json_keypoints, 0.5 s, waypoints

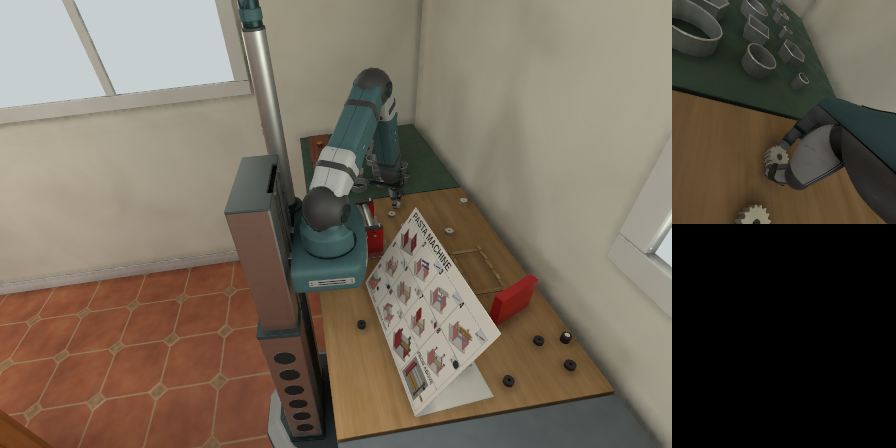R 324 463 17, 0 0 -100, 52 86 0, 10, tips 15 29 124, 15 64 125, 6 44 69. Base. Camera 89 -711 865, -1 78 -62, 100 -5 -8
{"arm": {"points": [323.2, 462.7, 136.9, 315.7, 449.6, 16.9, 331.4, 475.7, 16.9], "thumb": [14.8, 28.5, 124.3], "index": [15.0, 64.1, 125.3], "middle": [6.4, 43.8, 69.0]}, "base": [0.0, 0.0, 0.000]}

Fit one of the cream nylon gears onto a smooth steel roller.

{"arm": {"points": [323.0, 462.9, 179.7, 318.3, 454.2, 59.7, 328.6, 471.4, 59.7], "thumb": [17.3, 48.5, 118.3], "index": [17.9, 45.2, 119.2], "middle": [6.5, 43.9, 63.9]}, "base": [0.1, 0.0, 0.000]}
